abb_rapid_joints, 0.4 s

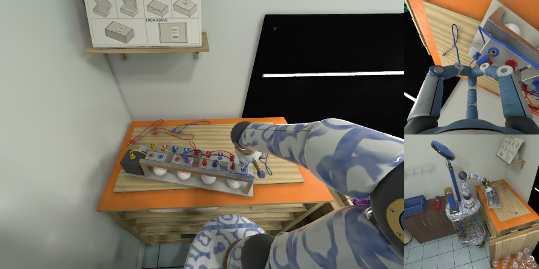R joints -52 -13 -43 139 -48 43 -31, 395 -66 1065, 33 -33 -88, 32 92 -23, 0, tips 0 -6 134, 5 4 133, -7 5 135. Torso joints 571. Base. Head -3 46. Camera 20 147 1597, 70 -4 -72, -5 -100 0
MoveAbsJ [-51.8,-12.5,-43.2,139.3,-48.4,43.0,-31.0], vmax, fine, tool0;
g_MoveTo 0.0;
Set_thumb [0.0,-6.5,134.1];
Set_index [4.7,3.6,133.4];
Set_middle [-6.7,5.3,134.6];
Set_torso [571.1];
Set_base [0.0,0.0,0.0];
Set_head [-3.0,45.8];

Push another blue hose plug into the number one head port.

MoveAbsJ [-51.8,-10.8,-43.7,139.6,-48.4,41.0,-30.5], vmax, fine, tool0;
g_MoveTo 0.2;
Set_thumb [0.0,2.4,127.3];
Set_index [-4.2,-2.3,125.8];
Set_middle [4.6,-2.9,125.3];
Set_head [-3.0,45.9];
